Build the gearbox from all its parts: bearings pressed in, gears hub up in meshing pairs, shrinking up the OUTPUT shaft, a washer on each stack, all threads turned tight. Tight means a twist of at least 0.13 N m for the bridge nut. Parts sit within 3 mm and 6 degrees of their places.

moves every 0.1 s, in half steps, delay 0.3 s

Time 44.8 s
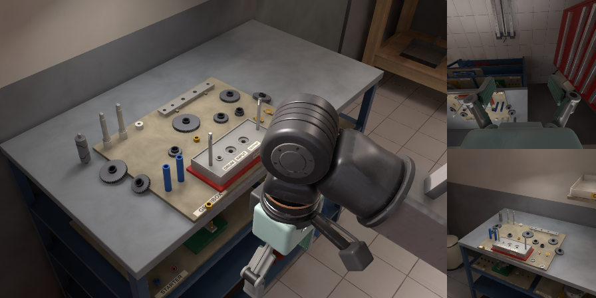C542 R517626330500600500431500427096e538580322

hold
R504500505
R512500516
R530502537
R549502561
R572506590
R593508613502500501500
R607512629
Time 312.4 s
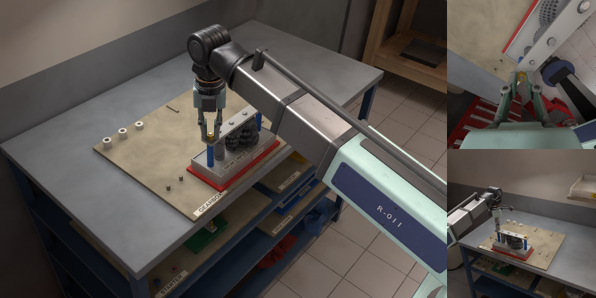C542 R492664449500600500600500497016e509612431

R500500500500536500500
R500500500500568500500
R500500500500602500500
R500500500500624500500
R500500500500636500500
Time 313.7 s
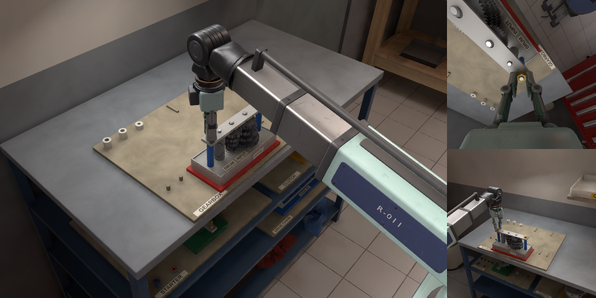C542 R492664449500600500506500400016e509612431

R500502500500646500500
R500502500500646500500
R500502500500644500500
R500502500500644500500
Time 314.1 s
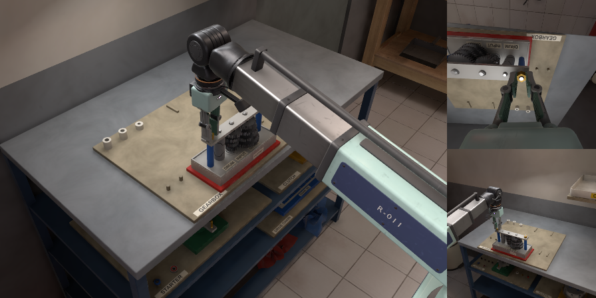C542 R492664449500600500433500426016e508612431

R500502500500644500500
R500502500500644500500
R500502500500644500500
R500502500500644500500
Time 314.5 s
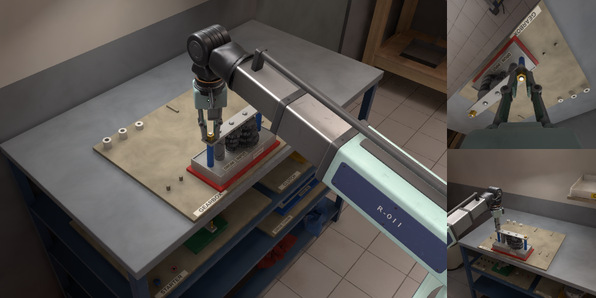C542 R492664449500600500400500496016e508612432

R500502500500644500500
R500502500500646500500
R500502500500646500500
R500502500500644500500
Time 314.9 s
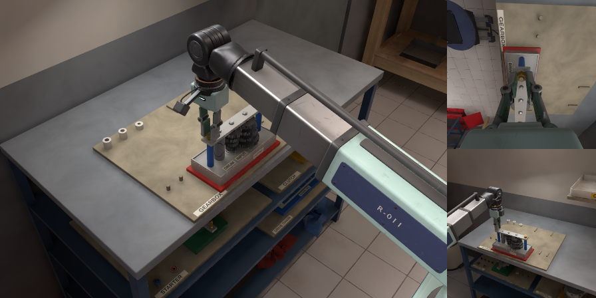C542 R492665449500600500428500569016e509613432

R500502500500634500500
R500502500500614500500
R500502500500584500500
R500500500500550500500
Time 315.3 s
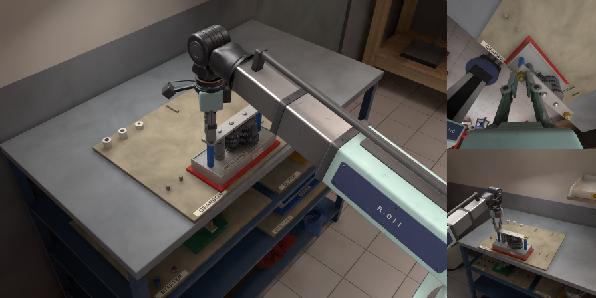C542 R492665449500600500499500600016e509613432

hold
hold
hold
hold
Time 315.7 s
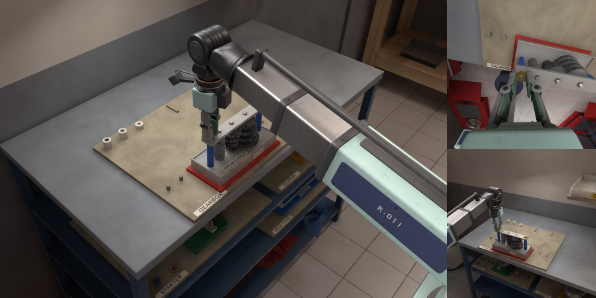C542 R492665449500600500550500587016e509613431

R500500500500500500510
R500500500500500500508
hold
hold
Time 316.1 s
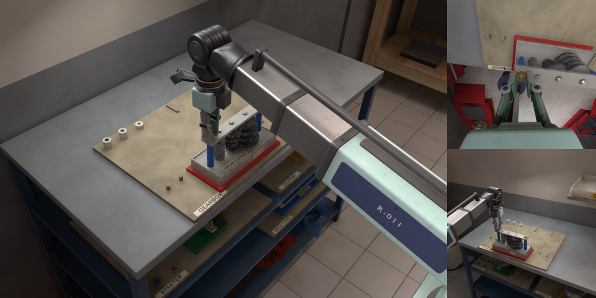C542 R492665449500600500553500585016e509613431

R500500500500496500500
R500500500500476500500
R500500500501448498500
R500500500501414498500
